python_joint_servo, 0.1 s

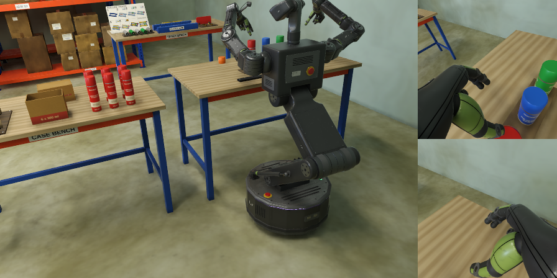R joints 116 71 -79 95 60 -95 99, 519 -478 1071, 55 17 -82, 29 -96 0, 76, tips 15 1 124, 23 92 125, 7 93 126, -10 40 66, -21 39 59. L joints 101 0 -56 35 89 -77 14, 619 -74 1043, -22 -41 -89, -85 52 -2, 76, tips 15 -1 124, 23 -92 126, 6 -92 125, -10 -40 66, -21 -39 59. Torso joints 245. Base. Camera -1461 1031 1472, 83 -30 -46, -37 -93 -6
right.servo_j([2.016, 1.242, -1.381, 1.666, 1.045, -1.666, 1.725])
right.gripper.move(0.076)
right.move_thumb(0.015, 0.001, 0.124)
right.move_index(0.023, 0.092, 0.125)
right.move_middle(0.007, 0.093, 0.126)
right.move_ring(-0.010, 0.040, 0.066)
right.move_little(-0.021, 0.039, 0.059)
left.servo_j([1.767, -0.007, -0.980, 0.610, 1.549, -1.339, 0.242])
left.gripper.move(0.076)
left.move_thumb(0.015, -0.001, 0.124)
left.move_index(0.023, -0.092, 0.126)
left.move_middle(0.006, -0.092, 0.125)
left.move_ring(-0.010, -0.040, 0.066)
left.move_little(-0.021, -0.039, 0.059)
torso.move(0.245)
base.move(0.000, 0.000, 0.000)

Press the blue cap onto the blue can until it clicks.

finish()
